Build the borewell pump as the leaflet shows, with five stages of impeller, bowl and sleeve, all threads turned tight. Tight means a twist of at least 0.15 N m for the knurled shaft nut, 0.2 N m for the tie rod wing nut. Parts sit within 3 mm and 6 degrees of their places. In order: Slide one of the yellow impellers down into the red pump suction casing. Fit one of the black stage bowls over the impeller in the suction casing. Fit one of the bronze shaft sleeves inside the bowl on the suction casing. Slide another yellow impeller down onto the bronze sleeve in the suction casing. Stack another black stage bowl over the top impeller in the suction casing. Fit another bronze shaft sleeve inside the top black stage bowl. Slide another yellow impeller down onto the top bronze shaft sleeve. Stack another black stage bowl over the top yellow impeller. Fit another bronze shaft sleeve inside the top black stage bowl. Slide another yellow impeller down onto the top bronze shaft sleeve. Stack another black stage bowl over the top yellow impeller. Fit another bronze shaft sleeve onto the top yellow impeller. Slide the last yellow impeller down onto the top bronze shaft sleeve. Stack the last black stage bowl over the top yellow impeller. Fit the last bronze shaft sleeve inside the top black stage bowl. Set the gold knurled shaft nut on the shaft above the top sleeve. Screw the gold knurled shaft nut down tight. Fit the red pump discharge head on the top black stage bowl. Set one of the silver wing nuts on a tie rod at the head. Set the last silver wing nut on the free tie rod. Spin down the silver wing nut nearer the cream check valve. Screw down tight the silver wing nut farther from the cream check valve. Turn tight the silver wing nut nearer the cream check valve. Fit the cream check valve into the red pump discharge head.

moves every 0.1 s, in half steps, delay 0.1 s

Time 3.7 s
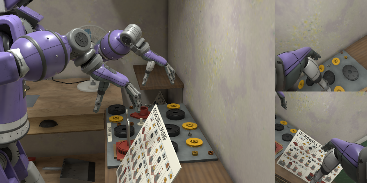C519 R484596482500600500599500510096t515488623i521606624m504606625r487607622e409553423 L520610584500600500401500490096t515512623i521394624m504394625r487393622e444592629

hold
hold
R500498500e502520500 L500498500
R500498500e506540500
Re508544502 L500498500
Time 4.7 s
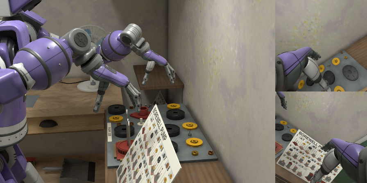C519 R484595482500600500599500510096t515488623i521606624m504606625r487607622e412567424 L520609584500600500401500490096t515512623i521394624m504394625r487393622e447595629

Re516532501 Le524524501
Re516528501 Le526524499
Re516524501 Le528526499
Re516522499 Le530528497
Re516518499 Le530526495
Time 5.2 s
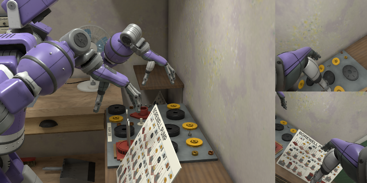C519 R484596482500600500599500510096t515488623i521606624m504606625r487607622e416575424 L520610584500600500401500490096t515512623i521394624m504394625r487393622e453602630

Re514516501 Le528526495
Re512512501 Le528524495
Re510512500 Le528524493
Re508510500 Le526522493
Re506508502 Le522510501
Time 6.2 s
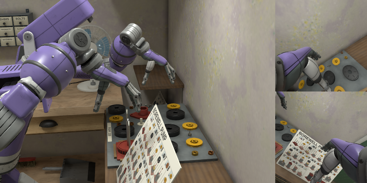C519 R484595482500600500599500510096t515488623i521606624m504606625r487607622e421582425 L520609584500600500401500490096t515512623i521394624m504394625r487393622e466609631

Re502508506 Le508496510
Re502508506 Le508498508
Re502510506 Le508500506
Re502510506 L500502500e508502504
Re502510506 Le506502502
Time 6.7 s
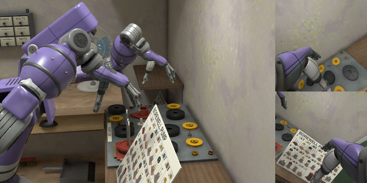C519 R484596482500600500599500510096t515488623i521606624m504606625r487607622e421585426 L520609584500600500401500490096t515512623i521394624m504394625r487393622e468608634

Re502510506 Le506502502
R500502500e500508506 Le504502502
Re500508506 L500502500e504502500
hold
R502502500e502506502 Le502502500
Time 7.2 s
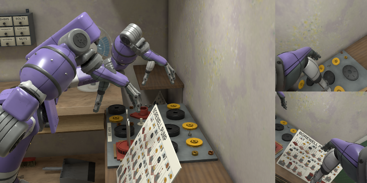C519 R484596482500600500599500510096t515488623i521606624m504606625r487607622e421587428 L520610584500600500401500490096t515512623i521394624m504394625r487393622e470609634

hold
hold
hold
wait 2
Lr500502500
Li501500500m501500500r500520501
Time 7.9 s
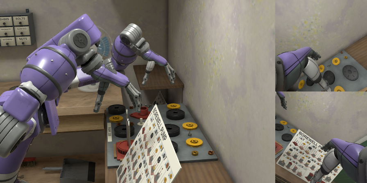C519 R484596482500600500599500510096t515488623i521606624m504606625r487607622e422588428 L520609584500600500401500490096t515512623i521394624m504394625r487393622e470609634

Li502500500r501551487
Li502500500m502500500r502562457
Lr502542447
Lr502515463
Lr501501487
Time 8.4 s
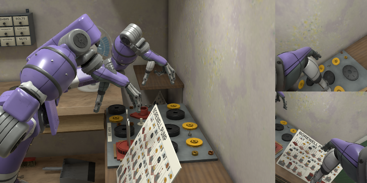C519 R484596482500600500599500510096t515488623i521606624m504606625r487607622e422588428 L520609584500600500401500490096t515512623i523394624m506394625r489460576e470609634

Lr500500495
R500500502 Lr500499496
R500494508
R501484516
R501468530
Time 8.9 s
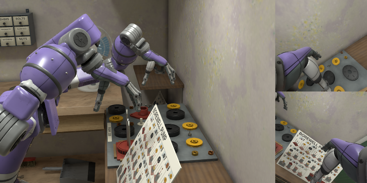C519 R484595483500600500599500510096t515488623i521606624m504606625r487607622e421587429 L520609584500600500401500490096t515512623i523394624m506394625r490460566e470609634

R502456544
R502452550
R502452548
R502464536
R501478524
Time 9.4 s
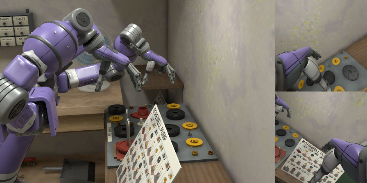C519 R484583495500600500599500510096t515488623i521606624m504606625r487607622e421570437 L520610584500600500401500490096t515512623i523394624m506394625r490459566e470609634

R502490510
hold
hold
hold
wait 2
L498498506502504498500e493490512
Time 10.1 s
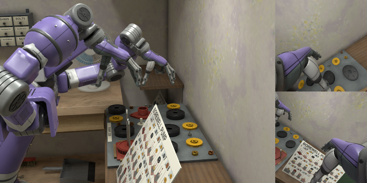C519 R485581497500600500599500510096t515488623i521606624m504606625r487607622e421567439 L520610584500600500401500490096t515512623i523394624m506394625r490459566e470609634

L491496514506512496500e483482529
L481494525510520496500e468474549
L471494533512528497500e453466564
Re500500500 L460500538510532496500e437462573
L452508542508532500500e422464579
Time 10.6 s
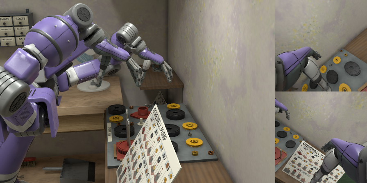C519 R485581497500600500599500510096t515488623i521606624m504606625r487607622e421567439 L516608589504600507400503504096t515512623i523394624m506394625r490459566e463603644

L444516544504532504500e413468576
L436522541498530508500e409480570
L436522533492526508500e411488558
L441522525490522508500e416492548
L451518516488516505500e432500535
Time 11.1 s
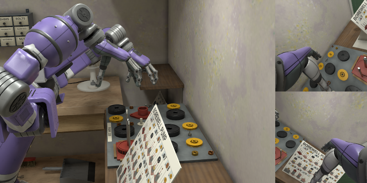C519 R485581497500600500599500510096t515488623i521606624m504606625r487607622e421567439 L500613600503600507405501532096t515512623i523394624m506394625r490459566e440596663

L464512508490510506500e453504524
L482506503494506504500e477504511
L494502502
hold
hold
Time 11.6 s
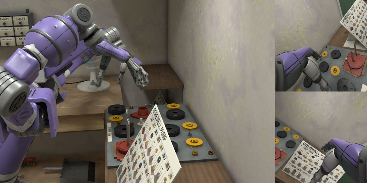C519 R485581497500600500599500510096t515488623i521606624m504606625r487607622e421567439 L492616602500600500409500541096t515512623i523394624m506394625r490459566e430597668

hold
E511496
E534487
E555479
E560477
E543483
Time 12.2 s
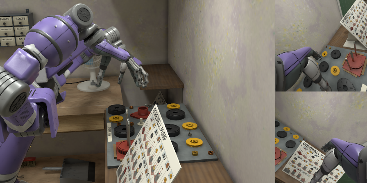C519 R485581497500600500599500510096t515488623i521606624m504606625r487607622e421567439 L492616602500600500409500541096t515512623i523394624m506394625r490459566e430597668

hold
hold
hold
hold
hold
hold
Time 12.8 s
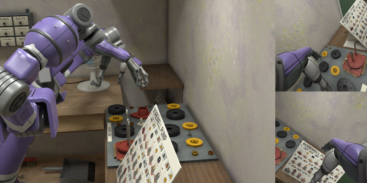C519 R485581497500600500599500510096t515488623i521606624m504606625r487607622e421567439 L492616602500600500409500541096t515512623i523394624m506394625r490459566e430597668

L515504492500508500500t500497501i500506501m500503500
L528514484500516500500t500492501i500508501m500508500
L536544480500520500500t500488501i501507501m500512500
L535574482500520500500t500494500i501505500m500505500
L532594485500518500500t500496500i500504500m500505500
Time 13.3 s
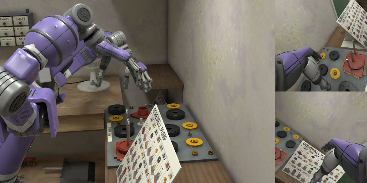C519 R485581497500600500599500510096t515488623i521606624m504606625r487607622e421567439 L498622598500600500414500551084t515502624i524403626m506404625r490459566e434598667

L528602486500516500500t500492501i500505500m500504500r500500499e510534501
Re498500499 L526606485501516498500t500498500i500501500m500502500r500501500e511534499
L526602485499516497500e514536496
L523602488498516499500
L519596491500512500500t500502500
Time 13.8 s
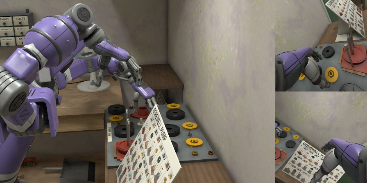C519 R485581497500600500599500510096t515488623i521606624m504606625r487607622e421567439 L506650594500600500423500564078t515499624i524407626m506406625r490460566e438608666

L512574495500506500500r500499500
L503548497
L501524498
hold
hold
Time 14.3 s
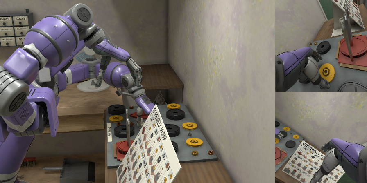C519 R485581497500600500599500510096t515488623i521606624m504606625r487607622e421567439 L508665593500600500426500567079t515501624i524406626m506406625r490459566e440615665

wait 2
L499510502
L499520502
L500528500
L500532500501502498500
L500528500
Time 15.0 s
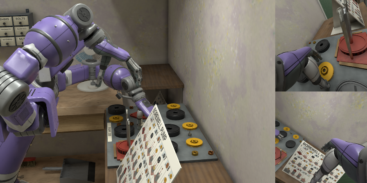C519 R485581497500600500599500510096t515488623i521606624m504606625r487607622e421567439 L508669593500600500426500567079t515501624i524406626m506406625r490459566e440617665

L498522499500500500500
hold
L500504500
hold
Lt500495500i500505500m500506500
Lt500489500i500511500m500511500
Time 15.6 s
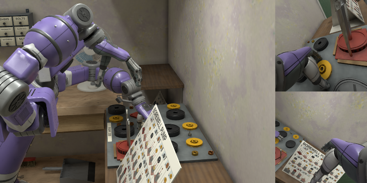C519 R485581497500600500599500510096t515488623i521606624m504606625r487607622e421567439 L508673593501600500426501568079t515500624i524406626m506406625r490459566e440619665

Lt500497500i500501500m500502500
Lt500485500i499506500m500508500r500500498
Lt501472497i499512499m500513498r500500497
Lt502463494i499519499m500519497r500500497
L500494500r500500497
L500480500t503463492i499519498m500519496r500500497e499488502
